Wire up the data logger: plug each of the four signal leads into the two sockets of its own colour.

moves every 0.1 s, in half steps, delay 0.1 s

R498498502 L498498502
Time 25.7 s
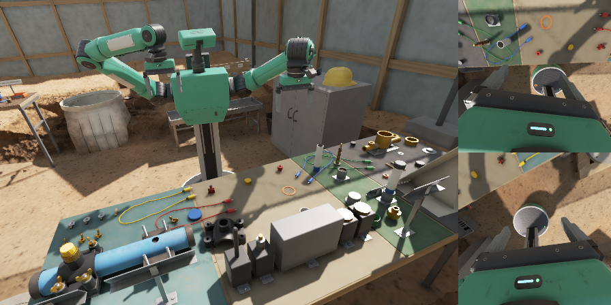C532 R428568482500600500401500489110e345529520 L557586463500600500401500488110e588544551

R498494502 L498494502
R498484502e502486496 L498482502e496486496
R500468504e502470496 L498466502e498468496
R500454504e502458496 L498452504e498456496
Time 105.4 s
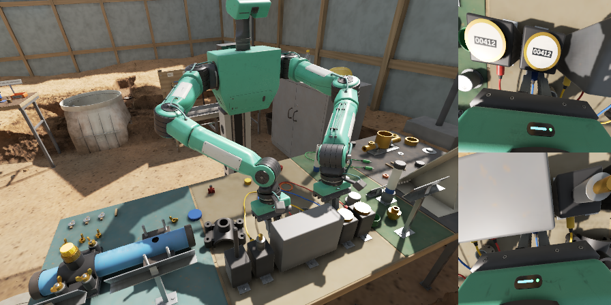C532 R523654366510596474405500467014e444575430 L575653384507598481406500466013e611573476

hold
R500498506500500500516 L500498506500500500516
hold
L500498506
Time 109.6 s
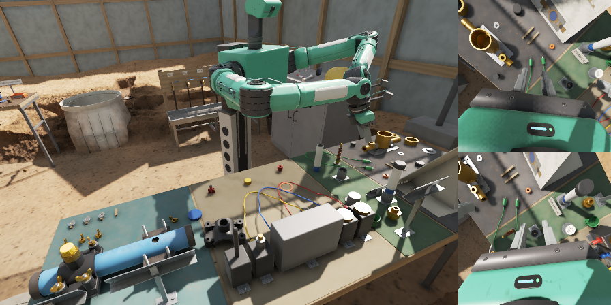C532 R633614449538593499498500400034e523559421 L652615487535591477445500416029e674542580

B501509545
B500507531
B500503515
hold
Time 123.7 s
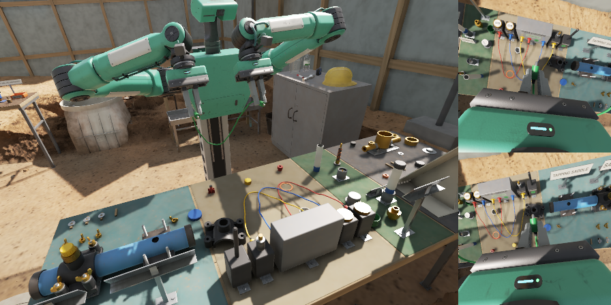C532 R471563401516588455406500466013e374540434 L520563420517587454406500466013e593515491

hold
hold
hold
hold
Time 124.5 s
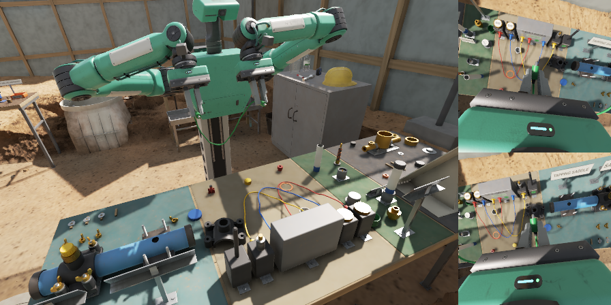C532 R471563401516588455406500466013e374540434 L520563420517587454406500466013e592515491

hold
hold
hold
hold
R509516493 L503516490
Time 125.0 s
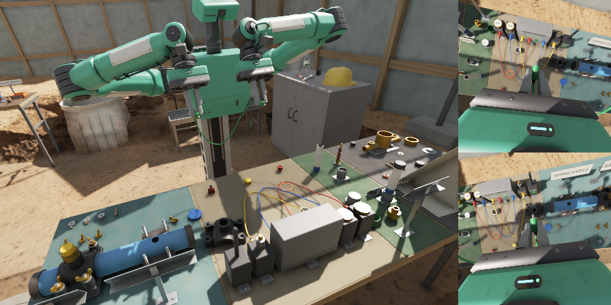C532 R471563401517588455406500466013e374540434 L520563420517587454406500466013e592515491

R515538479502500500500 L506538474502500500500
R525562462504502502500 L509562454504502502500
R531576452504502502500 L512578441504502502500
R533586450 L512590439504502502500e490554465
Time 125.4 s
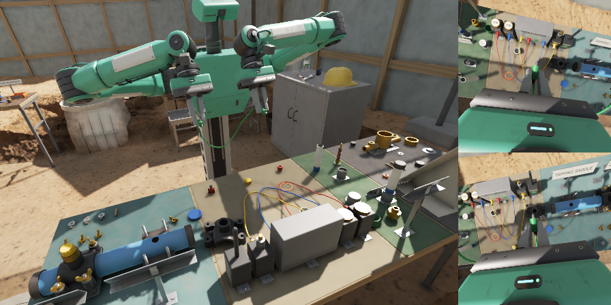C532 R474573395515589457406500467013e378545431 L521573413516588455406500466013e592523485

R531588452502500500500 L512590443e488552467
R527592458502502500500 L511592451502502500500e488556467
R525596462502502500500 L511596455e490562469
R520602465 L511602461e488564471
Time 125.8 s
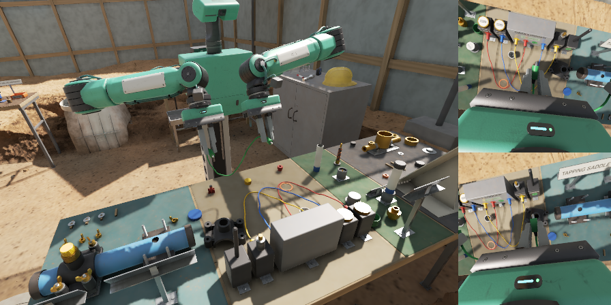C532 R480590386514590459405500467013e382551427 L523590402515589457406500467013e590531480

R516604467502500500500 L512606465500500502500e490564475
R514602467502500500500 L514604467e489564477
R514600463506500502500 L514602465e485566477
R517596457510500503500 L517600459e481570477
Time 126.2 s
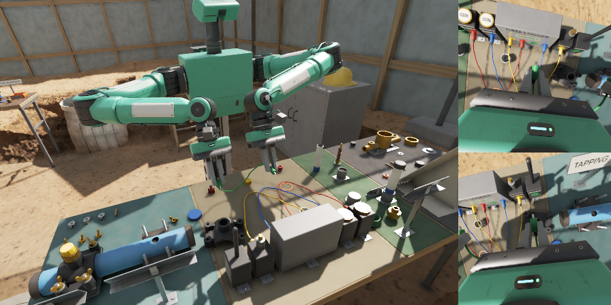C532 R483615377513591461405500468013e388563424 L526615392514590458405500467013e587547474

R521592453512500503500 L519598453e477568478
R519594453514500505500 L519598455e475570480
R515596457514500505500 L519598459e469568480
R510586469512500505500 L514584469
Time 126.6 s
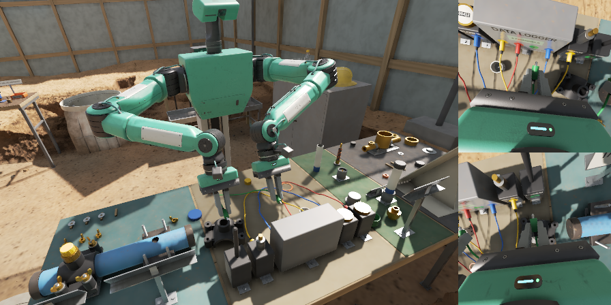C532 R487636367510595470405500468013e399572421 L529636382514590458405500467013e582561470

R507570478510500503500 L511568481
R505546488506500502500 L507546490
R504528494504500502500 L506530496
R502518498 L504518498
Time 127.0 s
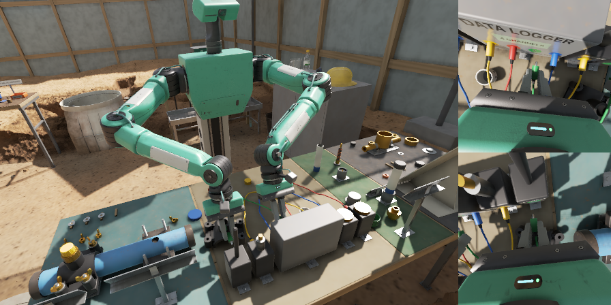C532 R488649362508597476405500468013e405577421 L531649377514589458405500468013e579568469

R502516500502500500500 L502514498
R502508500 L502506500
hold
R500496502
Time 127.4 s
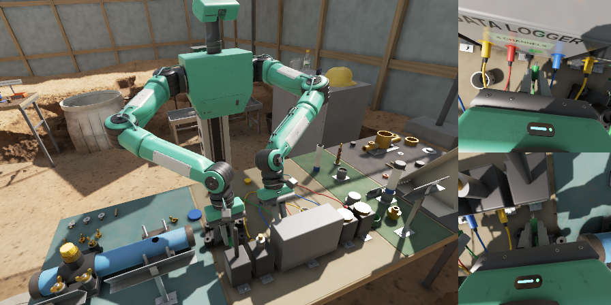C532 R488653362508597478405500468013e406578421 L532652377514589458405500468013e579570469

hold
L500498502
hold
hold
hold
